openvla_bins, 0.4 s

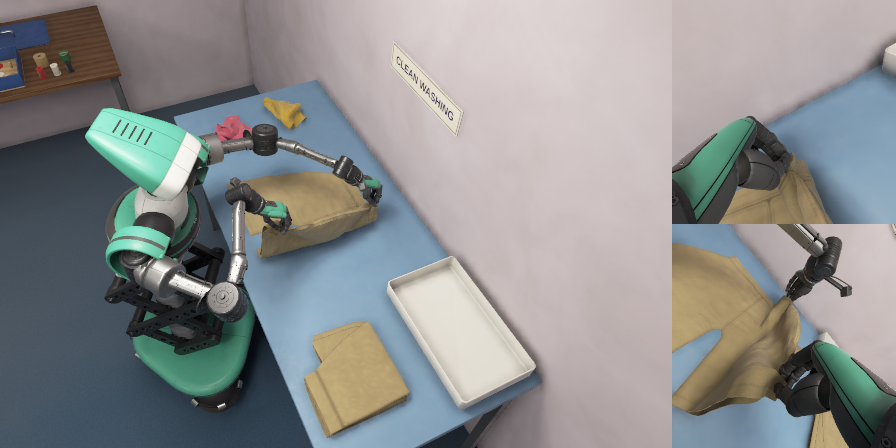R -193 13 1686, 5 75 66, 88 -34 32, 0, tips 19 46 121, 22 62 126, 4 58 125, -12 53 122, -27 55 110. L 133 -75 1886, 5 74 67, -88 35 -32, 0, tips 14 -51 119, 17 -57 125, 3 -55 124, -12 -52 122, -28 -53 109. Base. Camera 2320, 2 -63 -77

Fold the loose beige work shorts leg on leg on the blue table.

128 128 128 128 128 128 0 128 128 128 128 128 128 128 128 128 128 128 128 128 128 128 128 128 128 128 128 128 0 128 128 128 128 128 128 128 128 128 128 128 128 128 128 128 98 175 120
